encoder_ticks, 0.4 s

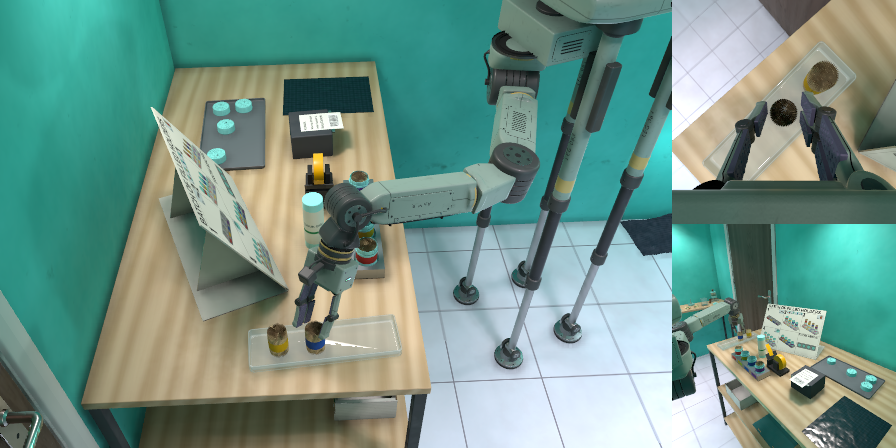R joints -62 91 80 63 107 77 -32, 876 382 85, 38 22 -90, 50 -86 -1, 43. Torso joints 619. Base. Camera 1075 1052 1031, -25 -67 -70, -93 36 -2
1347,3085,2962,2766,3268,2926,1685,43,619,0,0,2048

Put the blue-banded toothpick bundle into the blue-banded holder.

1347,3085,2961,2767,3268,2926,1685,27,619,0,0,2048
